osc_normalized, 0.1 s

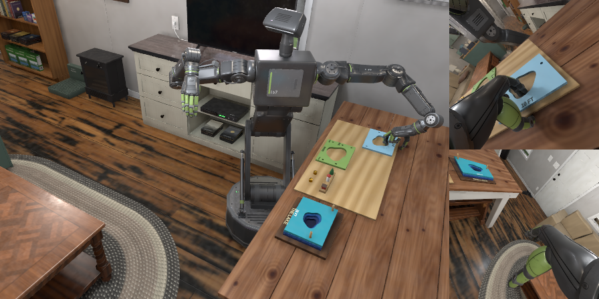R 299 -418 1089, 0 0 -100, 100 0 0, 96, tips 15 -12 123, 21 106 124, 4 106 125, -13 107 122, -28 104 102. L 222 563 861, -3 -6 -100, 50 86 -7, 55, tips 15 -12 124, 23 -82 125, 7 -82 125, -10 -40 66, -22 -39 59. Base. Camera 1640 -300 1829, -81 1 -58, 0 100 2

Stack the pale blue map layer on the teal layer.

[0.000, 0.000, 0.000, 0.000, 0.000, 0.000, -1.00, 0.000, 0.000, 0.000, 0.000, 0.000, 0.000, 0.000, 0.000, 0.000, 0.000, 0.000, 0.000, 0.000, 0.000, 0.000, 0.003, 0.007, 0.000, 0.000, 0.000, 0.000, 0.04, 0.000, -0.016, 0.000, 0.000, 0.015, 0.000, 0.000, 0.013, 0.002, 0.000, 0.000, 0.000, 0.000, 0.000, 0.000, 0.000, 0.000, 0.000]
